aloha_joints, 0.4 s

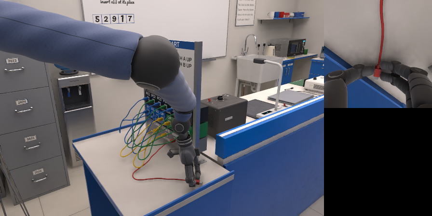R joints 74 43 -108 82 -63 -22 89, 797 -424 808, 11 -21 -97, 77 64 -5, 11, tips 0 -19 159, 15 13 160, -15 15 160. Torso joints 905. Base. Camera 182 -1051 1464, 55 76 -34, 80 -59 -2
[1.287, 0.758, -1.877, 1.434, -1.093, -0.379, 1.559, 0.07, 0.000, -0.019, 0.159, 0.015, 0.013, 0.160, -0.015, 0.015, 0.160, 0.905, 0.000, 0.000, 0.000]

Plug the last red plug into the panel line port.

[1.287, 0.757, -1.877, 1.433, -1.093, -0.378, 1.559, 0.00, 0.000, -0.015, 0.157, 0.015, 0.009, 0.159, -0.015, 0.013, 0.159, 0.905, 0.000, 0.000, 0.000]
